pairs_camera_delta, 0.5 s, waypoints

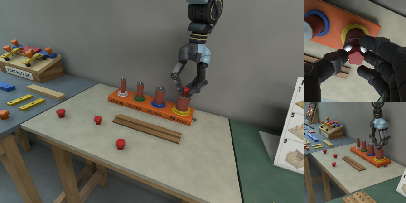R 141 -58 625, -11 87 49, 99 10 3, 25, tips 0 -24 176, 30 15 176, 0 25 179, -30 15 176. Camera 384, 12 -86 -49

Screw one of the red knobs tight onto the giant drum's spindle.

position x=+1 y=-2 z=+0 rotation rx=+2.6 ry=-19.7 rz=-11.1 grip=+7 thumb thumb_x=+0 thumb_y=-5 thumb_z=+0 index index_x=+0 index_y=+6 index_z=+1 middle middle_x=+0 middle_y=+5 middle_z=+0 ring ring_x=+0 ring_y=+6 ring_z=+1
